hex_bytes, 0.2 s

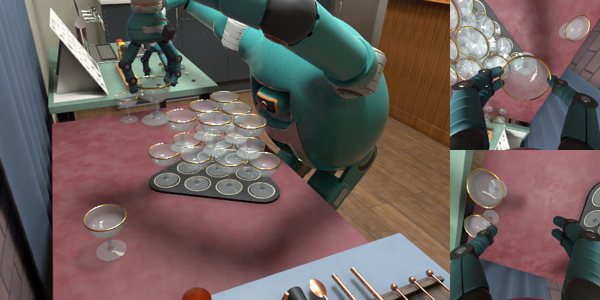R -215 390 1176, 0 100 -1, 79 -1 -61, 92, tips 0 -56 145, 12 54 147, -12 54 147. L -154 265 768, 0 100 0, -77 0 -64, 72, tips 0 46 145, 12 -43 146, -12 -43 146. Base. Camera 1290, 1 49 87, 100 -1 0

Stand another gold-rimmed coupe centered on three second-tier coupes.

91964E89A7F07F89014378008008008008008008008008007D45D578A8008008008C4800800800800800800800800800800800800
